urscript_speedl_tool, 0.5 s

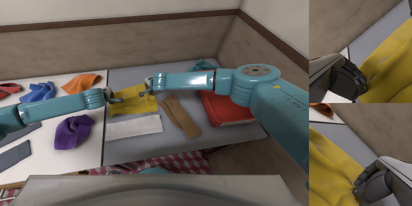R -30 540 423, -6 100 2, -31 -4 95, 3, tips 15 40 123, 21 55 124, 4 59 124. L -227 540 357, 3 100 5, 29 4 -95, 1, tips 15 -40 123, 21 -56 124, 4 -57 124. Base. Head 0 57. Camera 554, 0 84 54, 100 0 0

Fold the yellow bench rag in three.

speedl(in_tool([0.002, 0.000, -0.026, 0.00, 0.00, 0.00]), a=5) # right
rq_move(254) # right
set_thumb([0.002, 0.003, 0.000]) # right
set_index([0.001, -0.004, -0.001]) # right
set_middle([0.000, -0.005, -0.001]) # right
speedl(in_tool([0.001, -0.001, -0.026, 0.00, 0.00, 0.00]), a=5) # left
rq_move(255) # left
set_thumb([0.000, -0.002, -0.001]) # left
set_index([0.001, 0.002, -0.001]) # left
set_middle([0.000, 0.002, 0.001]) # left
set_base([0.000, 0.000, 0.000])
set_head([0.00, 0.00])
